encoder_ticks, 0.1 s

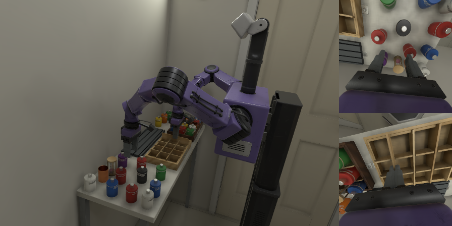R joints 108 44 57 123 -68 -79 97, 395 -142 65, 0 -1 -100, -2 100 -1, 3. L joints 134 35 31 107 -42 -66 62, 488 219 124, 0 0 -100, 0 100 0, 57. Torso joints 727. Base. Camera 38 1038 677, 31 -88 -36, -93 -36 9
3280,2548,2696,3453,1276,1154,3148,3,3571,2447,2406,3270,1574,1299,2756,57,727,0,0,2048

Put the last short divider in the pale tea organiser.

3278,2546,2696,3449,1274,1157,3147,0,3571,2448,2405,3269,1574,1300,2755,57,727,0,0,2048
